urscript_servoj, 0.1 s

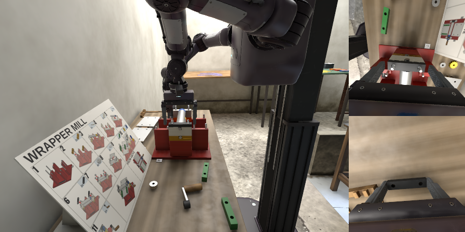R joints 88 61 -122 96 -55 -5 -51, 431 -347 21, 0 0 -100, 8 100 0, 91. L joints 108 25 -116 123 -66 4 96, 351 69 166, 0 0 -100, 100 0 0, 105. Torso joints 745. Base. Camera 306 763 440, 9 -94 -34, -100 -8 -4
servoj([1.5278, 1.0605, -2.1353, 1.6800, -0.9671, -0.0882, -0.8884]) # right
rq_move(43) # right
servoj([1.8881, 0.4276, -2.0209, 2.1533, -1.1523, 0.0708, 1.6790]) # left
rq_move(11) # left
set_torso([0.745])
set_base([0.000, 0.000, 0.0000])

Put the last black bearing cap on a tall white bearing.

servoj([1.5717, 1.0896, -2.1051, 1.7479, -1.0388, -0.0937, -0.7934]) # right
rq_move(71) # right
servoj([1.9434, 0.4694, -2.0028, 2.1775, -1.1738, 0.1286, 1.7262]) # left
rq_move(104) # left
set_torso([0.747])
set_base([0.000, 0.000, 0.0003])
